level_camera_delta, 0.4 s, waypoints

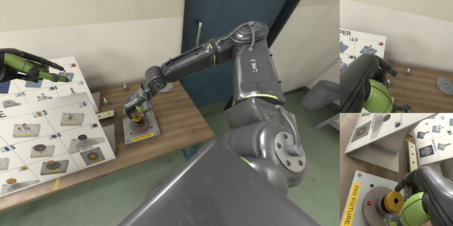R -150 422 317, 1 100 -1, -100 1 1, 31, tips 15 15 124, 15 78 126, 7 44 73, -10 40 65, -21 38 58. L -325 186 304, 57 68 46, 63 0 -78, 40, tips 15 -9 124, 15 -85 125, 6 -43 74, -10 -40 66, -22 -39 59. Base. Head -39 51. Camera 1422, 0 78 63, 100 0 0

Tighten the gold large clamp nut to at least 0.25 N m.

R499499502500439501501t500500500i500500500m499500501r500500500l500501501 L500500500t500499500m500499499r500500500l501500499 B500500500 E501500
